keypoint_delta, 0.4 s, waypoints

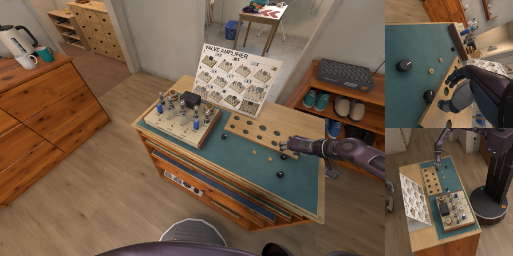R 405 538 299, 18 93 32, -87 0 49, 36, tips 13 15 104, 20 64 105, 5 64 105, -8 34 55, -18 33 50. Base. Head 5 52. Camera 611, 0 79 62, 100 0 0

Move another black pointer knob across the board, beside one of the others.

R504501497507498500499499504t500500500i500500500m500500500r500500499l500500500 B500500500
